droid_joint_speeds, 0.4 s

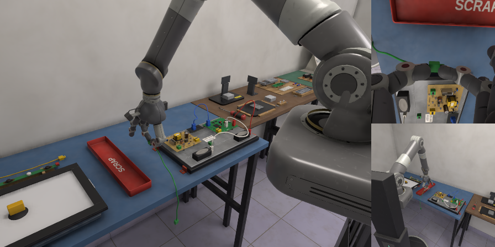R joints 14 49 9 102 -26 30 20, 619 -72 934, 7 -3 -100, 94 -34 8, 10, tips 0 -16 158, 30 95 177, 0 18 160, -30 95 176. Torso joints 917. Base. Camera 94 578 1447, 44 -77 -46, -86 -51 3

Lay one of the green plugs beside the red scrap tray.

[-0.01, 0.60, -0.03, -0.67, -0.14, -0.04, 0.06, 1.00, 0.000, 0.000, 0.000, 0.000, 0.000, 0.000, 0.000, 0.000, 0.000, 0.000, 0.000, 0.000, 0.001, 0.000, 0.000, 0.000]
